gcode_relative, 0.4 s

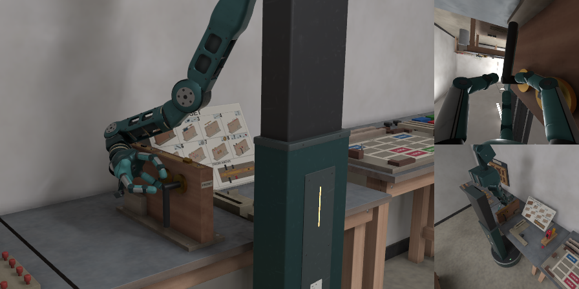R 191 202 160, -94 -19 -28, 8 -93 36, 35, tips 0 -25 151, 23 13 152, -22 13 151. Base. Camera -926 1018 592, 72 -66 -23, -68 -74 0

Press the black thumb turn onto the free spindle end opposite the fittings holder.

G91 G1 X44.9 Y32.6 Z22.3 A5.7 B-7.5 C0.6 S42.7
M100 (thumb) 0.0 -2.8 0.7
M100 (index) 1.2 1.1 0.0
M100 (middle) -2.0 1.3 0.7
